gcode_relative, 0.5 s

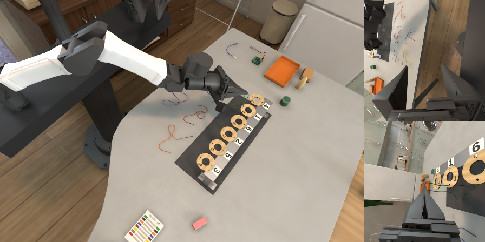R 663 138 918, 71 67 -22, -2 -29 -96, 0. L 232 192 980, 46 -35 -82, -89 -17 -43, 75. Camera 702 -359 1439, -24 46 -85, 83 55 7

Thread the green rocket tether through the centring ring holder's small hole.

T1 G91 G1 X0.7 Y-3.2 Z-36.7 A0.0 B0.2 C0.1 S0.0
